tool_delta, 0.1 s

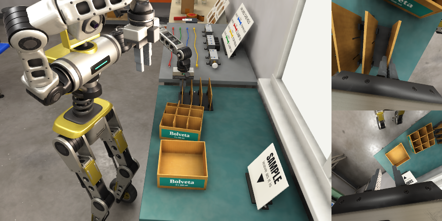R -61 362 694, 0 100 0, 44 0 90, 32. L 96 792 1231, 0 100 0, -100 0 6, 3. Base. Camera 875, 0 61 79, 100 -1 0

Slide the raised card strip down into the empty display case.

R499502508495505505500 L500500485500500500497
